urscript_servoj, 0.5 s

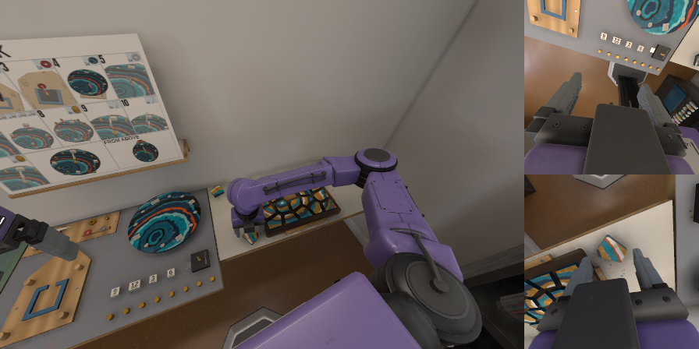R joints 86 46 84 124 -66 -101 -53, 387 -114 62, 0 0 -100, 29 96 0, 68. L joints 156 68 53 121 -14 -126 93, 373 275 312, 0 0 -100, 0 -100 0, 94. Torso joints 773. Base. Camera 123 -35 629, 62 -30 -72, -43 -90 0
servoj([1.5010, 0.7965, 1.4622, 2.1580, -1.1501, -1.7711, -0.9264]) # right
rq_move(71) # right
servoj([2.7218, 1.1793, 0.9292, 2.1169, -0.2366, -2.1956, 1.6292]) # left
rq_move(0) # left
set_torso([0.773])
set_base([0.000, 0.000, 0.0000])

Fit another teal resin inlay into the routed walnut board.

servoj([1.3944, 0.7875, 1.4615, 2.1252, -1.2686, -1.7332, -0.9542]) # right
servoj([2.7204, 1.1819, 0.9287, 2.1188, -0.2397, -2.1942, 1.6284]) # left
set_torso([0.774])
set_base([0.000, 0.000, 0.0007])
